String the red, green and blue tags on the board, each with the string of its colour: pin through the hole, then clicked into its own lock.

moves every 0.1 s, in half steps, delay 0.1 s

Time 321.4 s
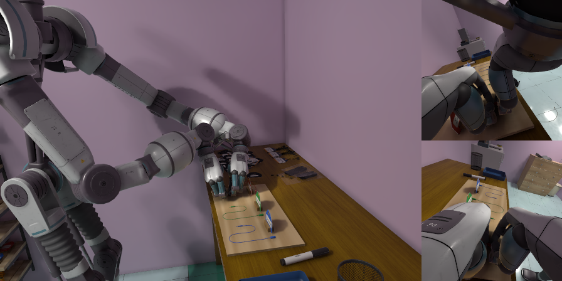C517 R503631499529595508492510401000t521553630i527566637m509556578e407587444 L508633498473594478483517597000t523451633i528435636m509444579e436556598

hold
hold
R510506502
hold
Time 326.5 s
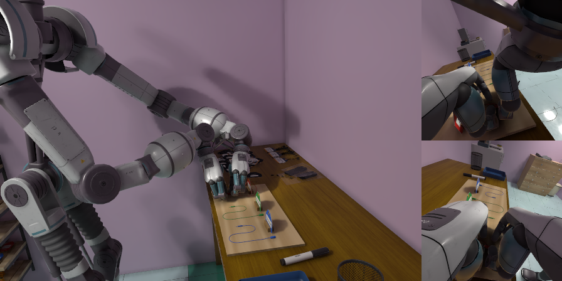C517 R503631499529595508492510401005t524540632i526576635m509555591e407587444 L509633498473594479483517597004t524459633i526424635m508446593e436555598

Rt500499500
R500500500t500502500
hold
hold
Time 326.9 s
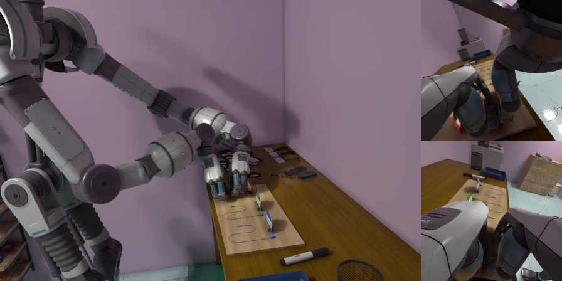C517 R503631499529595508492510401008t524537633i526577635m509555593e407587444 L509633498473594479483517597004t524459633i526424635m508446593e436555598

R498500501
R496500500
Lt500500501
hold
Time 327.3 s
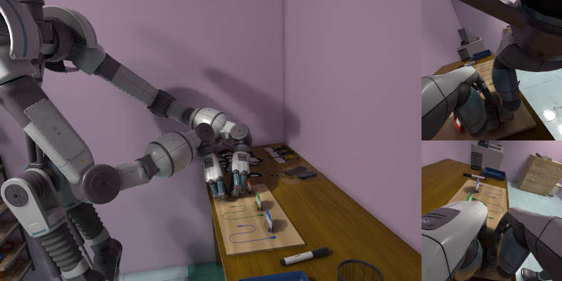C517 R503631499529595508492510401006t524539633i526577635m509555593e406587444 L509633498473594479483517597004t524459633i526424635m508446593e436555598

hold
hold
hold
hold
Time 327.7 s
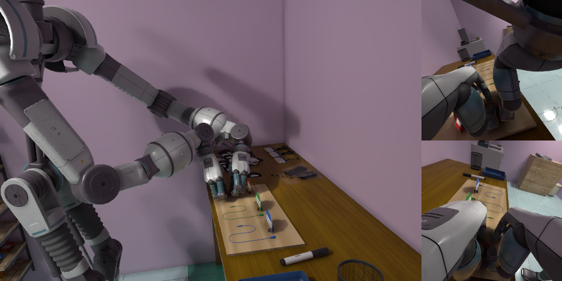C517 R502631499529595508492510401006t524539633i526577635m509555593e406587444 L509633498473594479483517597004t524459633i526424635m508446593e436555598

hold
hold
hold
hold
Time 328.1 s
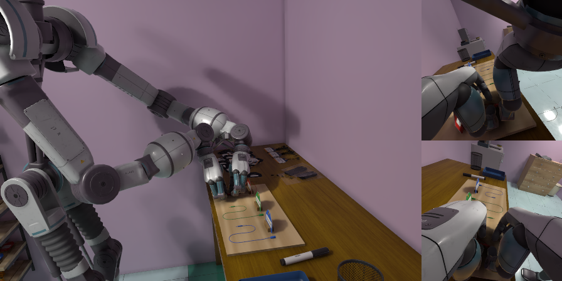C517 R502631499529595508492510401006t524539633i526577635m509555593e406587444 L509633498473594479483517597004t524459633i526424635m508446593e436555598

R503502501500502500500 L500502500
R504502503499504498500 L503502501
R505500504499504498500e513496502
R506502506499504498500e519492497 L503502501t500501500
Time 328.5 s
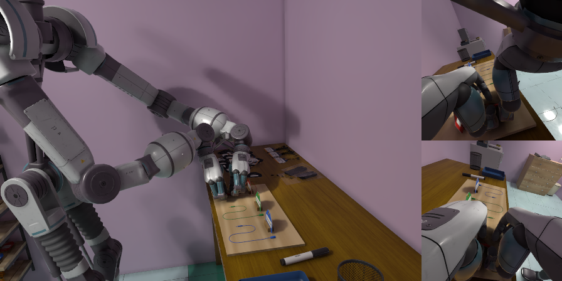C517 R503631499529595507491510401006t524539633i526577635m509555593e406587445 L509633498473594479483517597003t524459633i526424635m508446593e436555598

R506502503501506497500e520492494 L505502502
R506502503e516492496
R503502501500502500500e510496497 Lt499502501
Lt499502501
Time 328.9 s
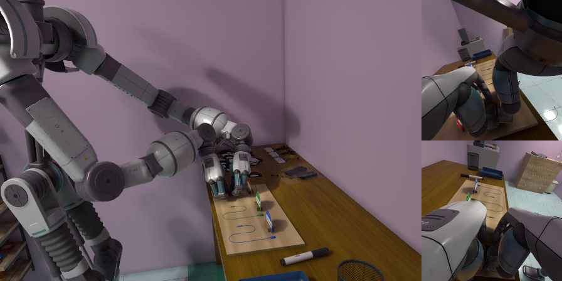C517 R504631500531595506487510401006t524539633i526577635m509555593e410585444 L510633499473594479483517597003t525459633i526424635m508446593e437555597

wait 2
Rt500501500i500499501
Rt500504500i500496501 Lt499502501
hold
Rt500504500i501495500
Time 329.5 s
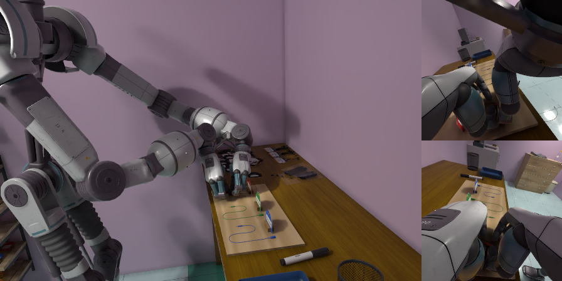C517 R504631500531595506487510401004t524540633i526576635m509555593e411585444 L510633499473594479483517597004t524459633i526424635m508446593e437555597

Rt500503500i501495500
Rt500503500i501495500
Rt500503500i500495500
Rt500504500i500495500
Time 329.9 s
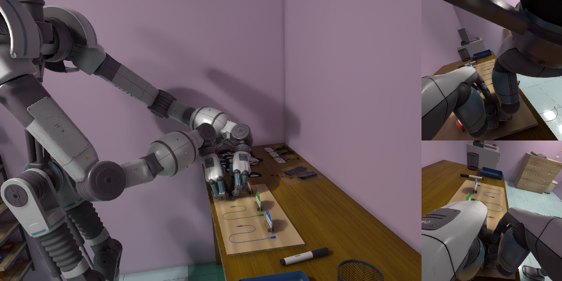C517 R504631500531595506487510401000t524544633i527571635m509555593e410585444 L510633499473594479483517597004t524459633i526424635m508446593e437555597

Rt500504500
Rt500501499i500499499
Rt500502498i501497497m500500498 Lt499502501
Rm500500496
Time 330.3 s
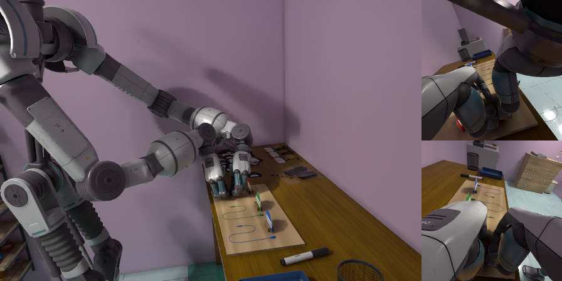C517 R504631500531595506487510401000t524547634i527567636m509555593e410585444 L510633499473594479483517597004t524459633i526424635m508446593e437555597

Rt501504498i501495498
Rm500500496
Ri501495498m500500496
Rm500500496
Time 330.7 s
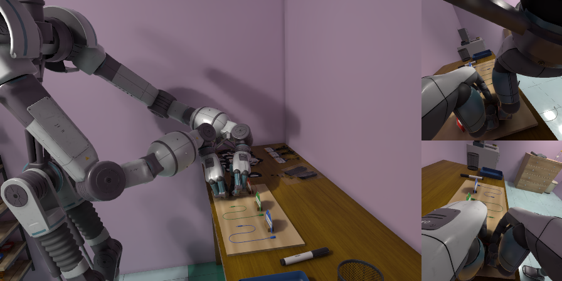C517 R504631500531595506487510401000t524546633i528567636m509555588e410585444 L510633499473594479483517597004t524459633i526424635m508446593e437555597

Rm500500496
Rm500500496
Rm500500496
hold
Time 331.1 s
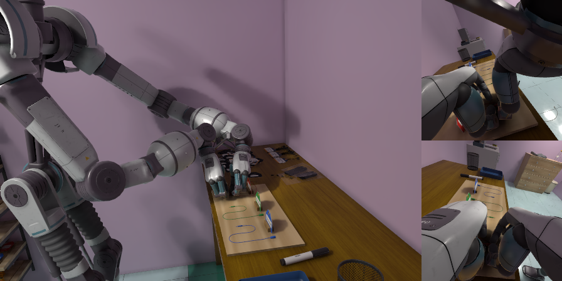C517 R504631500531595506487510401000t524546633i528567636m509555583e410585444 L510633499473594479483517597004t524459633i526424635m508446593e437555597

hold
Lt498501501
hold
Rt500505498
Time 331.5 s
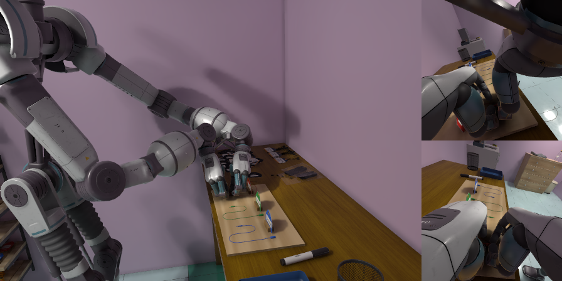C517 R504631500531595506487510401000t524546633i528567636m509555581e410585444 L510633499473594479483517597004t524459633i526424635m508446593e437555597

Rt501508497i501492496
R500500500t501511495i502490494m500501499 Lt499502501
R499498498
R497498499i502489494
R497498499m500500499
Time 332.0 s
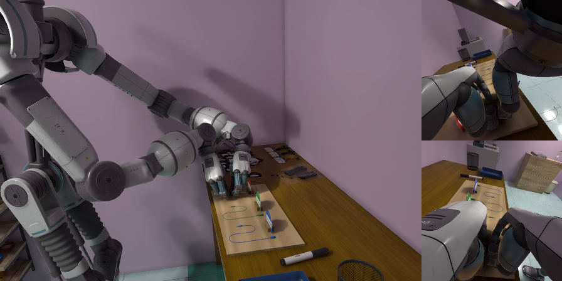C517 R504631500531595506487510401000t525547633i529567636m509556580e410585444 L510633499473594479483517597004t524459633i526424635m508446593e437555597

Lt500502501
hold
hold
R500500500 L498502501500500504500
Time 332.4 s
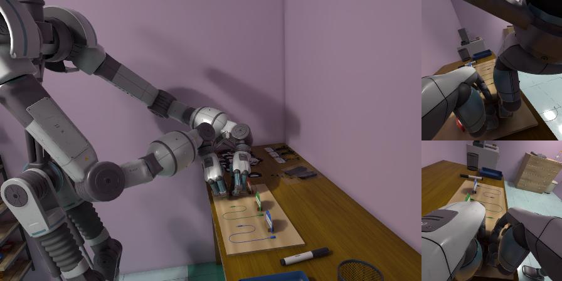C517 R503630500531595506487510401000t525547633i530567636m509556579e410585444 L510633499473594479483517597004t524459633i526424635m508446593e437555597

L496502500502498508500
L495504498504496512500t500502500
L495504498507496512500
L495504498506496511500t500501500
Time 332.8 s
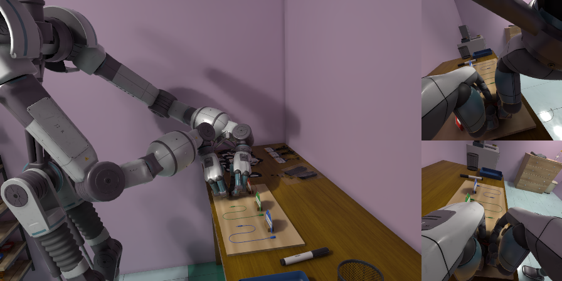C517 R503630500531595506487510401000t525547633i530567636m509556579e410585444 L510633499468592480480514597004t524460633i526424635m508446593e438555597

L495502498503498510500
L496502500501498506500
Lt500500501
hold
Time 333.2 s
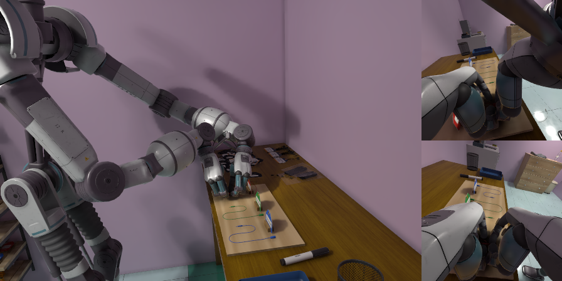C517 R503630500531595506487510401000t525547633i530567636m509556579e410585444 L509633499463591482478511597005t524460633i526424635m508446593e439555596

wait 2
L498500501
L496500502
hold
L498500501
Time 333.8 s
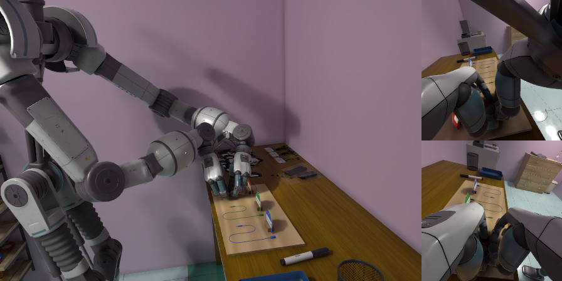C517 R503630500531595506487510401000t525547633i530567636m509556579e410585444 L508633499463591482478511597004t524460633i526424635m508446593e439555596

Lt501500500
L500500500
hold
Lt500498500i500502500
R500500500 Lt500495500i501505500
hold
Lt500496500i501505500
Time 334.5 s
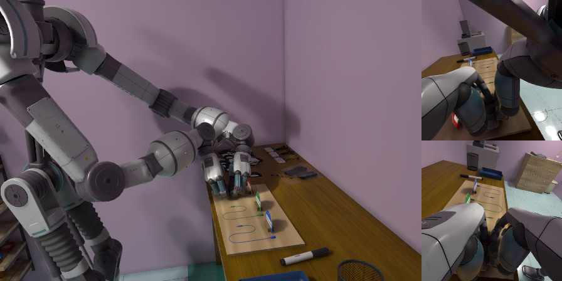C517 R503630500531595506487510401000t525547633i530567636m509556579e410585444 L508633499463591481478511597003t525459634i527425635m508446593e439555596

Lt499496500i500505500
Li500505500
Lt500496500i500504500
Lt500500499i500501499
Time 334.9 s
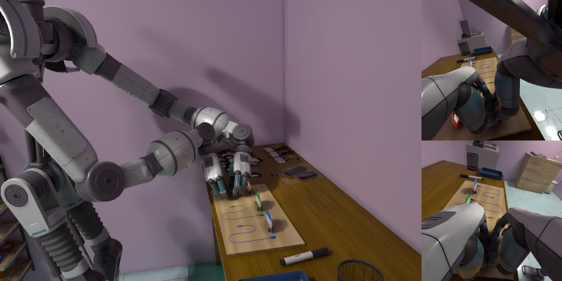C517 R504630500531595506487510401000t525547633i530567636m509556579e410585444 L508633499463591481478511597000t524454634i527431636m508446593e439555596

Lt501496497i501503497m500500498
Li501504497m500501496
Lt501494497i501506497
Lm500500496
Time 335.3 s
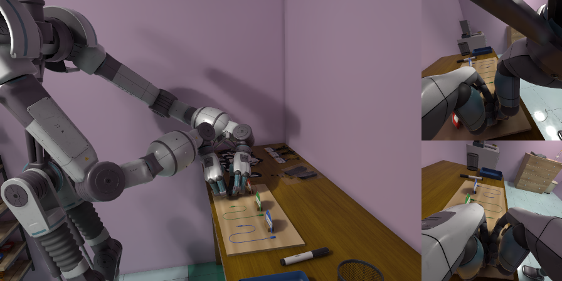C517 R503630500531595506487510401000t525547633i530567636m509556579e410585444 L508633499463591481478511597000t524453633i528433635m508446591e439555596

Lt501493497i501507497m500500496
Lt501492496m500500496
Li501508496m500500496
Lt502491495m500500496
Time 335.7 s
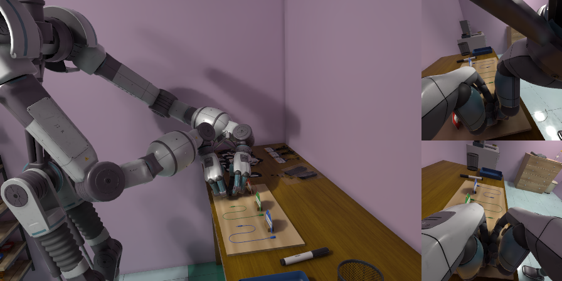C517 R503630500531595506487510401000t525547633i530567636m509556579e410585444 L508633499463591481478511597000t524453633i528434635m509446586e439555596

hold
Lt502490495i502509495m500500497
hold
Lm500499497
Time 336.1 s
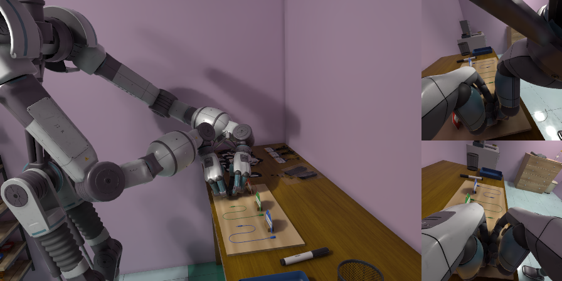C517 R503630500531595506487510401000t525547633i530567636m509556579e410585444 L508633499463591481478511597000t524453633i528434635m509446582e439555596

hold
hold
hold
L500498500
hold
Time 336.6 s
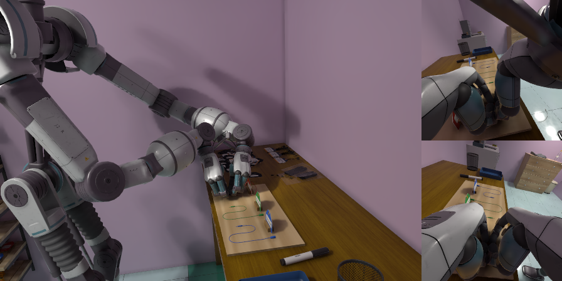C517 R503630500531595506487510401000t525547633i530566636m509556579e410585444 L508633499463591481478511597000t524453634i528434636m509445579e439555596

L501496497
hold
L501496497
Rt501512494i500487492
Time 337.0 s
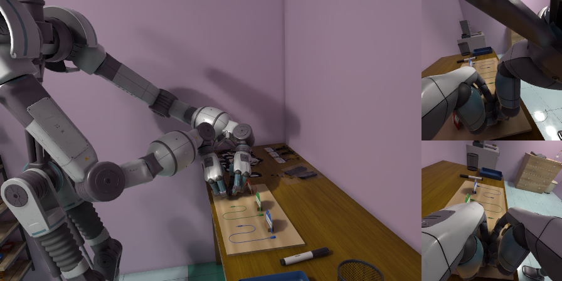C517 R504630500531595506487510401000t524547633i530567636m509556579e410585443 L508632499463591482478511597000t524453634i528434636m509445579e439555596

Rt502514492i501485490
Rt503516491i501483489
Rt503519489i501482487
Rt504521487i504479485
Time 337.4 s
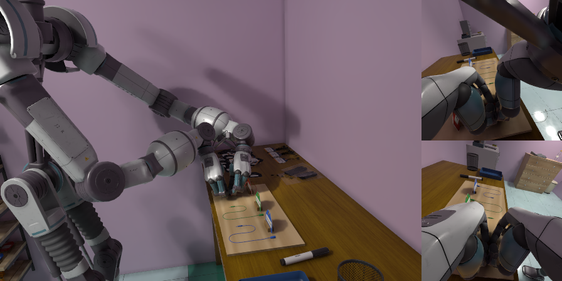C517 R504630500531595506487510401000t524547633i528567636m509556579e410585443 L508632499463591481478511597000t524453634i528434636m509445579e439555596

Rt504522486 Lt503485492i503513491
Lt503481489i503517488m500499501
hold
R498502501 L502498499t504479488i504519487
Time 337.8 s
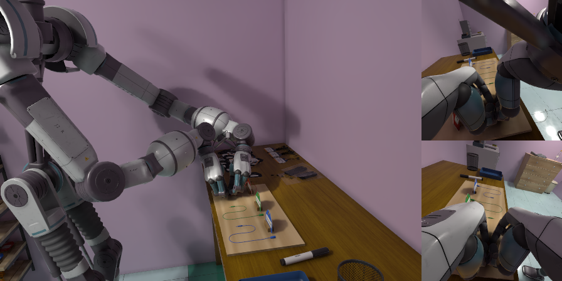C517 R504630500531595506487510401000t524547633i528567636m509556579e410585443 L508632499463591481478511597000t524453634i528434636m509445579e439554596

R496502502
R496502500 L504498500t504478487i504520486
hold
hold
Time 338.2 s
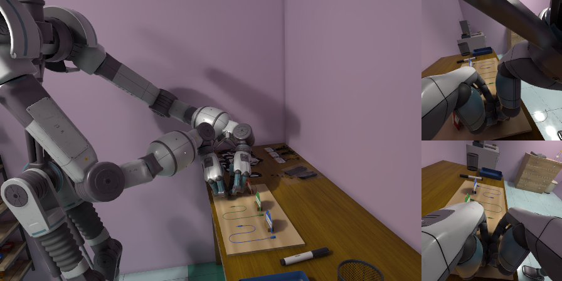C517 R503630500531595506487510401000t524547634i528566636m509556579e410585443 L508632499463591482478511597000t524453634i528434636m509444580e439555596

R496502502 L506498499t504477486i504521485m500500499
R495502503
R494502501
L507496501
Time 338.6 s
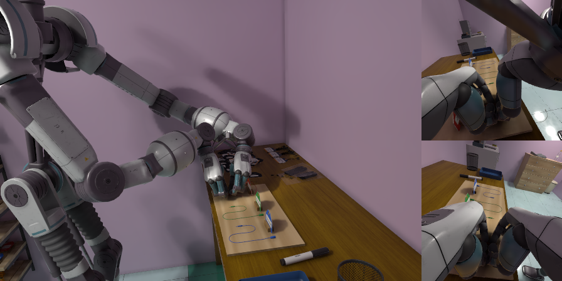C517 R503630500531595506487510401000t524547634i528566636m509556579e410585443 L508632499463591482478511597000t524453634i528435637m509444579e439555596

R494502501
hold
hold
R498500501 L504498500
R501500502 L502498499
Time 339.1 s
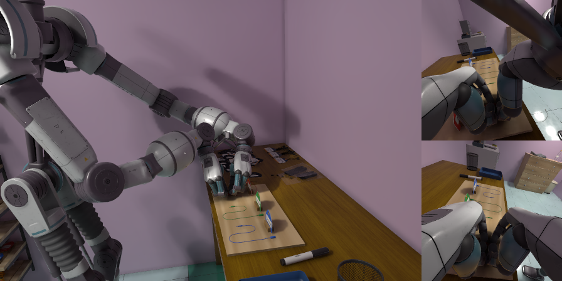C517 R503630500531595506487510401000t525547634i528566636m509556579e410586443 L508632499463591482478511597000t524452634i528435637m509444579e439555596

hold
L500498500
hold
hold
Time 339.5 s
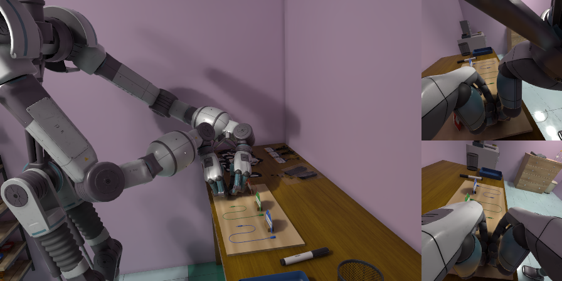C517 R503630500531595506487510401000t525547634i528566636m509556579e410585443 L508632499463591481478511597000t524452634i528434637m509444579e439554596

Rt501517490i503483489
Rt500506497i501494497
Rt500499500i499500500
Ri499501500
Rt500498500
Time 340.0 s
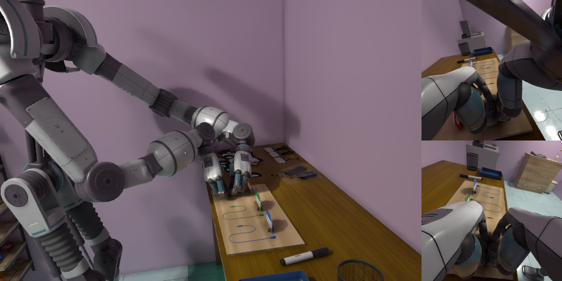C517 R503630500531595506487510401000t525547634i528566636m509556579e410585443 L508632499463591481478511597000t524452634i528434637m509444579e439554596

Rt500498500i500502500
Rt500496500i500504500 Li505521483
Rt500494500i499510500m500499504
Rt500493500i499511499m500499508
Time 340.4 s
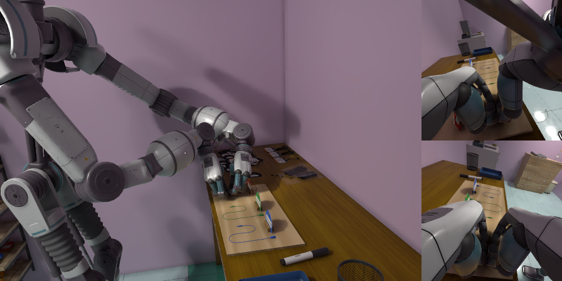C517 R503630500531595506487510401000t525545634i527569636m509556579e410585443 L509632499463591481478511597000t523452634i528434637m509444579e439554596

Rt500496500i499506499m500498509
Rt500499500m500500508
Ri500499500m499500506
hold
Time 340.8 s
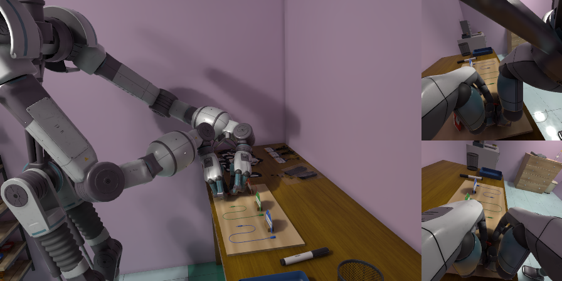C517 R503630500531595506487510401006t525539633i526578635m509554587e410585444 L509632499463591481478511597000t523452634i528434637m509444579e439554596

hold
R500500500499500498500m500500501
R500500500501500493500
R500502500501498486500
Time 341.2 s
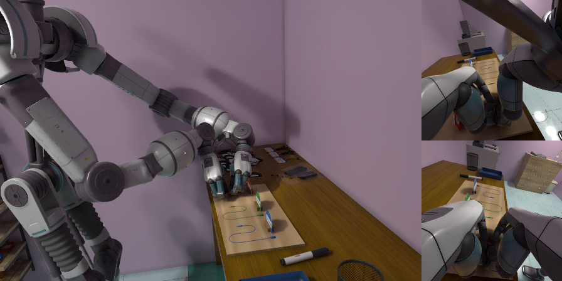C517 R503630500531595506487510401005t525539634i526577635m508554592e410585443 L509632499463591481478511597000t523452634i528434637m509444579e439554596

R497502499501498481500
R498500501500498479500
R500500500500496479500
R500502500501496481500
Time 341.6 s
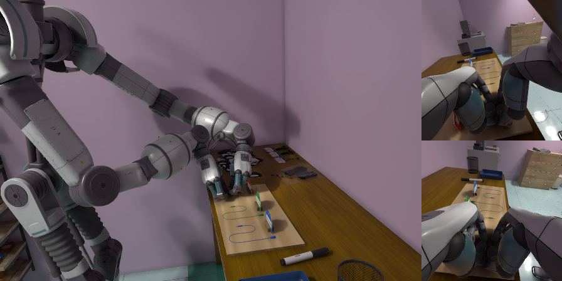C517 R504630500543590507490512401005t525539634i526577635m508554592e406587440 L508632499463591481478511597000t523452634i528434637m509444579e439554596

hold
hold
hold
hold
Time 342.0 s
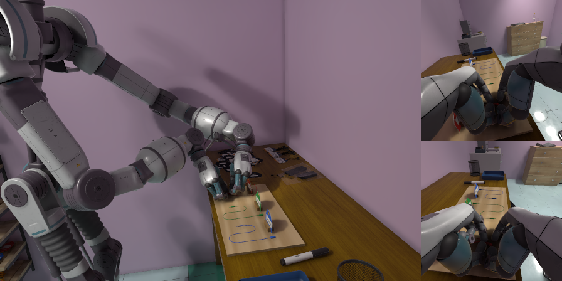C517 R504630500550586508492514401005t525539634i526577635m508554592e404588438 L509632499463591481478511597000t523452634i528434637m509444579e439554596

R502500499
R504500498
R505500497
R505502497
hold
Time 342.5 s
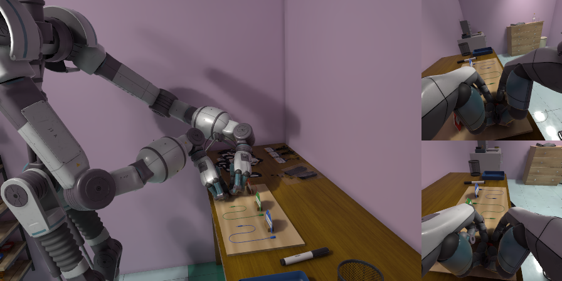C517 R505630500550586508492514401005t525539634i526577635m508554592e404588438 L509632499463591481478511597000t523452634i528434637m509444579e439554596

hold
hold
Rt499503500i500497500
Rt499505500i500495500
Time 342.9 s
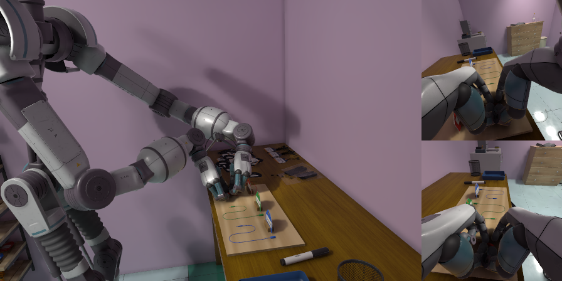C517 R505631500550586508492514401005t525539634i527577635m508554592e404588438 L509632499463591481478511597000t523452634i528434637m509444579e439554596

Rt500505500
Rt500504500i500495500
Rt500503500i500495500
Rt500503500i501495500
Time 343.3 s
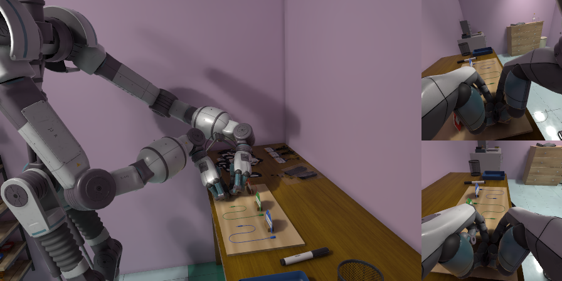C517 R505631500550586508492514401000t524545634i527571635m508554592e404588438 L509632499463591481478511597000t523452634i528434637m509444579e439554596

Rt500504500i500495500
Rt500500499i500499499
Rt501502498i501498498m500500498
R500500500t501502497m500500497
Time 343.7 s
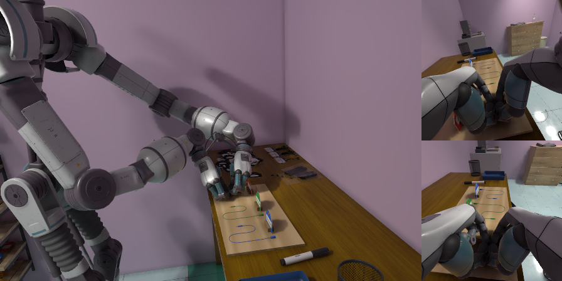C517 R505631500550586508492514401000t524546634i527568636m508554592e404588438 L509632499463591481478511597000t523452634i528435636m509444579e439554596

Rt501505498i501495498m500500496
Rt500505498m500500496 Lt506477486
Ri500494498m500500496
Rt501506498i501494497m500500496
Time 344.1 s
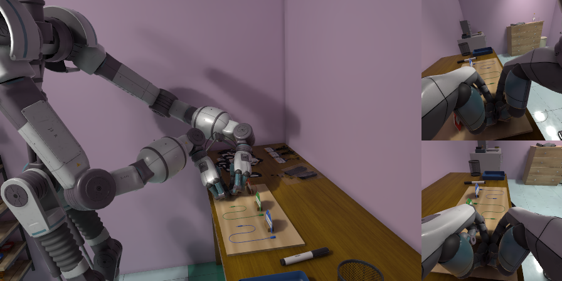C517 R505630500550586508492514401000t524547633i528568635m508554588e404588438 L509632499463591481478511597000t523452634i528435636m509444579e439554596

Rt501507497i501493496m500500497
Rm500501497
Rt501508497i501492496m500501497
hold
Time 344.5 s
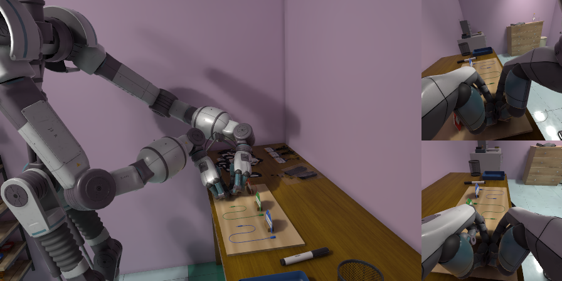C517 R505630500550586508492514401000t524547633i527568636m508555584e404588438 L509632499463591482478511597000t523452634i528435636m509444579e439554596

Rt502509496i502491495m500500498
Ri502490494
Rt502510495m500500501
Ri502489493m500500502
Rt502511495
Ri503488493
hold
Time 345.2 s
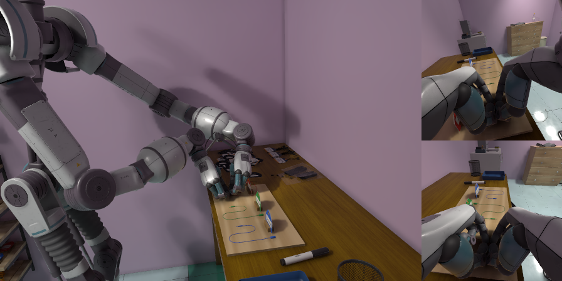C517 R505630500550586508493514401000t524547633i527568636m508555583e404588438 L509632499463591482478511597000t523452634i528435636m509444579e439554596

Rt502512494i502487492
Rt501513493i499487492
hold
Rt503515493i500486491
